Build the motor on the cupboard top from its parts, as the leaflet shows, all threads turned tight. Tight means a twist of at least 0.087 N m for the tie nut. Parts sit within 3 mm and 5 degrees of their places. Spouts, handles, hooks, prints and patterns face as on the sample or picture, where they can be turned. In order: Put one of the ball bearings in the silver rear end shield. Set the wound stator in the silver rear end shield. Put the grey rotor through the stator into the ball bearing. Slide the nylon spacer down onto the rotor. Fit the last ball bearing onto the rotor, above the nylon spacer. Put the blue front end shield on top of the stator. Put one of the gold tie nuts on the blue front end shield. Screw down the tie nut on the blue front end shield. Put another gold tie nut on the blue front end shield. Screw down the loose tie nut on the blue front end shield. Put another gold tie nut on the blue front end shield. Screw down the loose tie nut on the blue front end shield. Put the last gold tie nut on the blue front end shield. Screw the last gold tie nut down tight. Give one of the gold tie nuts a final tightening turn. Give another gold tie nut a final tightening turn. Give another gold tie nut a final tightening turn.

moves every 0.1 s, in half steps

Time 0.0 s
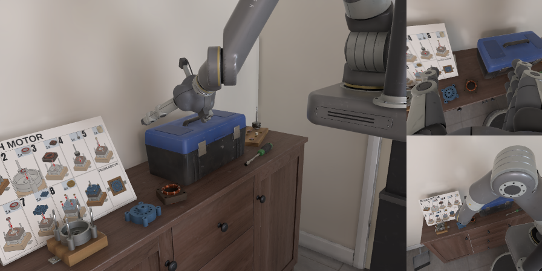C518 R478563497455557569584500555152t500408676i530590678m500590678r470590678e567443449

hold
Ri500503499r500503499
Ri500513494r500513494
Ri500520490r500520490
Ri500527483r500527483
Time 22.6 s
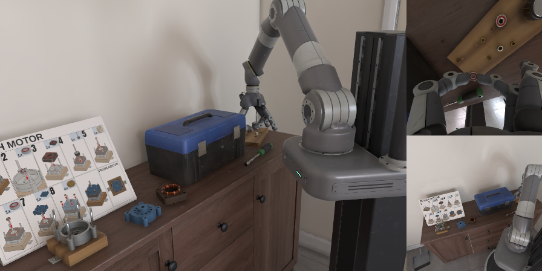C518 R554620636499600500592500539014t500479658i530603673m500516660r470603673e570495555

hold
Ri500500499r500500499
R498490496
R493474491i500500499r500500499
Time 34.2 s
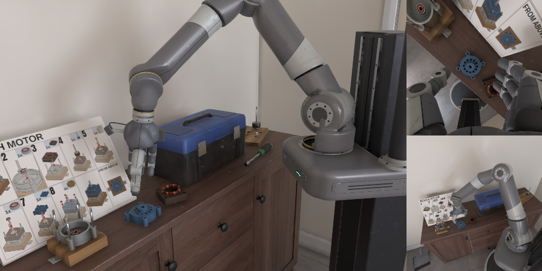C518 R451606485484599500492499600101t500435676i530559678m500559678r470559678e537482516

R554514558503466492500t500503500i500501500m500501500r500501500
R556516564503466490500m500501500
R560518565501466488500
R556522558499472490500
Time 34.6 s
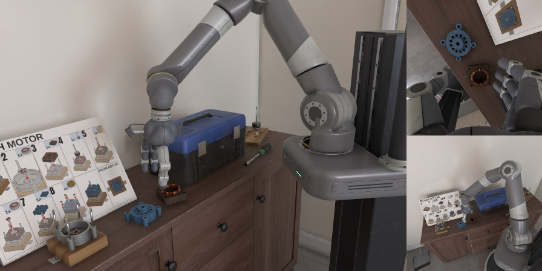C518 R464610499491600498466498594098t500438676i530560678m500559678r470560678e545481524

R547526551499480494500e525506535
R531530533500488498500e509510527
R515532514500494500500
R504520502
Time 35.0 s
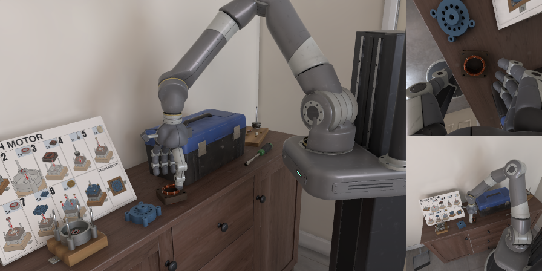C518 R471616507493600497455500589098t500438676i530560678m500559678r470560678e547482530

R500506500
R500500500502500498500
R500500500
R500500500500500500500
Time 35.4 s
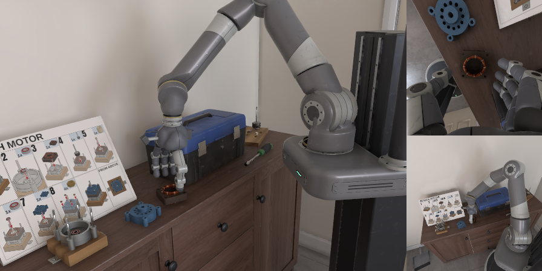C518 R471617507494600497455500589098t500438676i530560678m500559678r470560678e546483529

hold
R500502500
R494520499500498500500
R492538501
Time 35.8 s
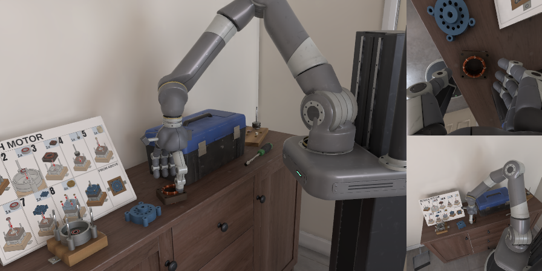C518 R471619507494600497455500589098t500438676i530560678m500559678r470560678e545484530

R494536501
R498526500
R500520500
R498518500
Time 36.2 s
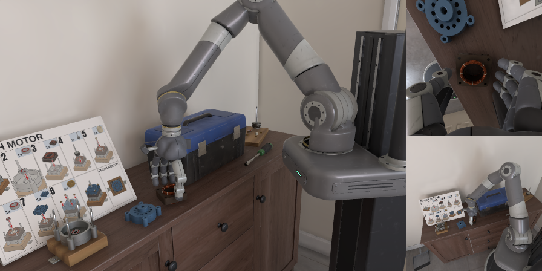C518 R470626507494600497454500589098t500438676i530560678m500559678r470560678e541487531

R498520500
R500518498
R500510498
hold
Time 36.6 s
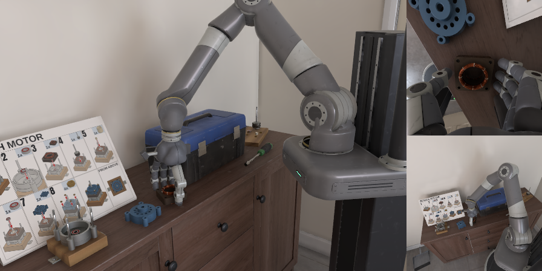C518 R469629506494600497454500589098t500438676i530560678m500559678r470560678e538489532

hold
Rt500505500i500495500m500496500r500495500
Rm500495500
Ri500494500m500495500r500494500
Rt500503500i500495500m500495500r500495500
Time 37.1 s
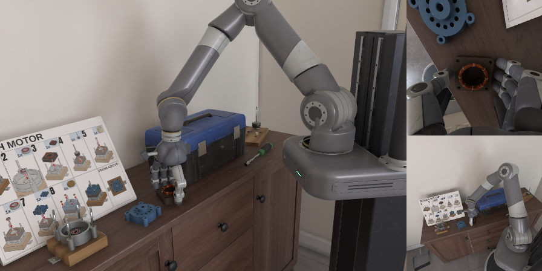C518 R470629507493600497454500589090t500442676i530555678m500555678r470555678e538489531

Ri500495500m500495500r500495500
Rt500502500i500495500m500495500r500495500
Rt500503500i500495500m500495500r500495500
Rt500504500i500495500m500495500r500495500
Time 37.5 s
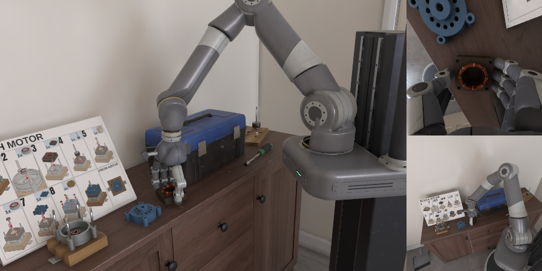C518 R470629507493600497454500589082t500444676i530549678m500550678r470549678e538489531

Rt500505500i500495500m500495500r500495500
R500500500t500505500i500500501m500499500r500500501
Ri500498500m500498500r500498500
Rt500514498i500493499m500493499r500493499
Rt500523496i500487498m500488498r500487498
Rt500525496i500486498m500486498r500486498
R500498500t500526496i500485498m500485498r500485498
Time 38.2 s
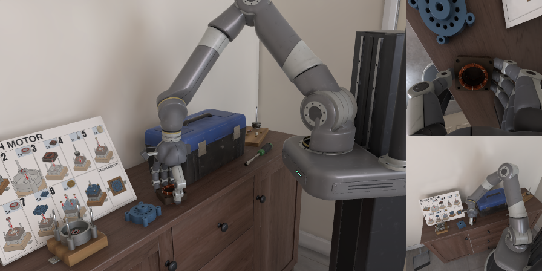C518 R469629507493600497454500589075t500448676i530546678m500547678r470547678e538489531

R500492500
R500484500i500485498r500485498
R500476500e515494508
R500470502e519492506
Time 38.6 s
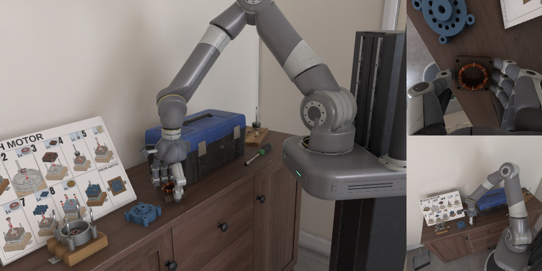C518 R470627507494600497454500589075t500448676i530546678m500546678r470546678e540488532

R500450502e527482495
R500438498e533474489
R500456498e521484492
R500484500498498500500e506496497
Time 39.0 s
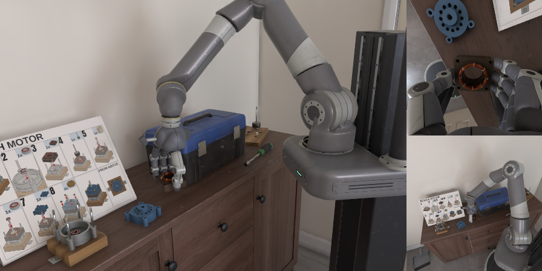C518 R470618507494600497454500589075t500448676i530546678m500546678r470546678e545484531

hold
hold
R493484491
R482474480500498500500
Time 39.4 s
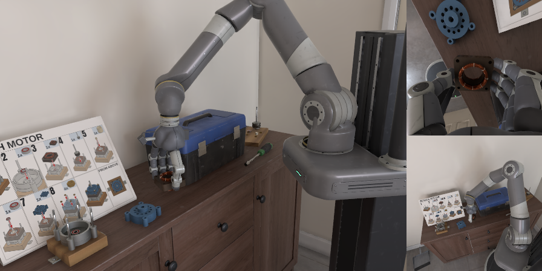C518 R468616505494600496454500589075t500448676i530546678m500546678r470546678e545484530

R466464464500494500500
R453458449500492500500
R442456440500490502500
R439458433500486502500e460516482
